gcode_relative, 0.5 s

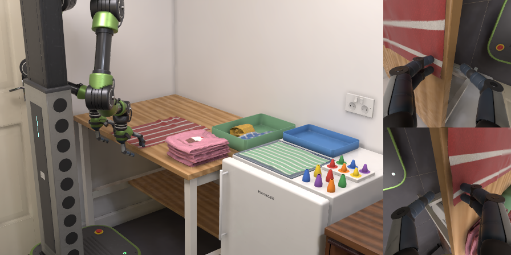R 251 -125 -5, 59 0 -81, 81 0 59, 49, tips 0 -33 145, 12 33 147, -12 34 147. L 247 118 -5, 59 0 -80, -80 0 -59, 49, tips 0 33 145, 12 -33 147, -12 -33 147. Base. Camera -1033 -2222 956, 58 75 -33, 79 -61 0

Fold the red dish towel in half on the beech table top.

T1 G91 G1 X-2.3 Y-0.1 Z1.1 A-0.1 B-2.6 C0.1 S36.5
T1 M100 (thumb) 0.0 8.4 -0.3
T1 M100 (index) 0.0 -4.9 -0.2
T1 M100 (middle) 0.0 -2.7 0.0
T2 G91 G1 X-4.4 Y0.4 Z1.0 A-0.2 B-2.6 C0.0 S27.4
T2 M100 (thumb) 0.0 -8.1 0.1
T2 M100 (index) 0.0 5.1 0.3
T2 M100 (middle) 0.0 -0.7 0.2
